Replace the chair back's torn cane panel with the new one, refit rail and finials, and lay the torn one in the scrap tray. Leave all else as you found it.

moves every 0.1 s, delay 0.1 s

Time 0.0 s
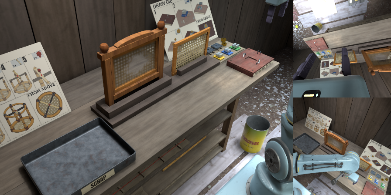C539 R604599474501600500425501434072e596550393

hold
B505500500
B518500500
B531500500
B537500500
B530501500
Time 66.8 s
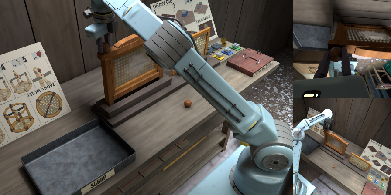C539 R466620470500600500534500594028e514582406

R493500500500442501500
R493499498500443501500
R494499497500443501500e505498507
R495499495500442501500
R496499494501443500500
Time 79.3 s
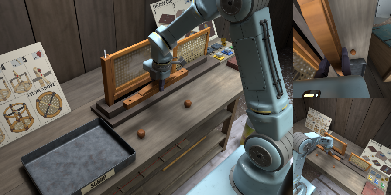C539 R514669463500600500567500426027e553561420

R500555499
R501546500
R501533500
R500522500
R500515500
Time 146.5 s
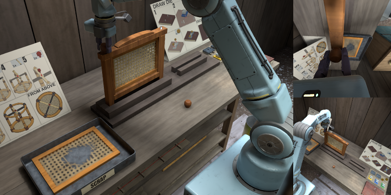C539 R467622464499600500571501430028e534557419

R494500497499552499500
R494501498499553499500
R494501499499554499500e487506489
R494501501499555499500e486507489
R494501502499555499500
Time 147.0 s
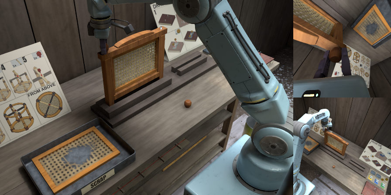C539 R464622463500600500479500402028e527559414

R494501504499555500500
R495501505500556500500
R496501506500557499500
R497501507499557499500
R499501507499558499500
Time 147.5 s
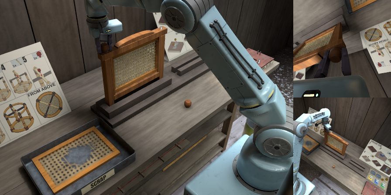C539 R461622466500600500404500471028e521564411

R501501507500558499500
R502501507500558499500
R503501506499558500500e488509492
R504501505499557500500
R506501504500557499500
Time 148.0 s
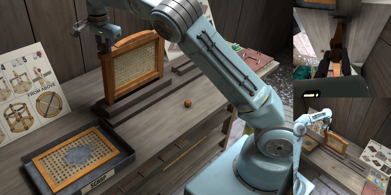C539 R462622469500600500430500572028e515568407

R506501503499557499500
R507501501499557499500
R507501500499557499500
R507501498499558500500
R506501497499557500500e486513484
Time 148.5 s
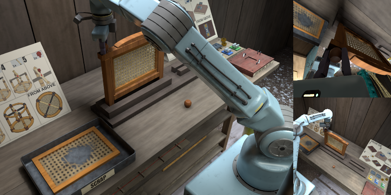C539 R466622470500600500530500595028e509572401

R506501495499558500500e485516484
R504501495499557499500
R503501494499558499500
R502501494500551499500
R501501495500535500500
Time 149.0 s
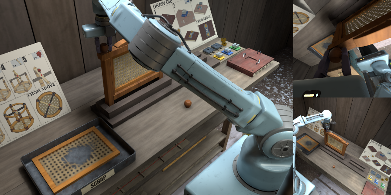C539 R468622468500600500598500520029e502581393

R500501497500520500500e491513495
R500501500
R500501500500503500500
hold
R500501501500501500500
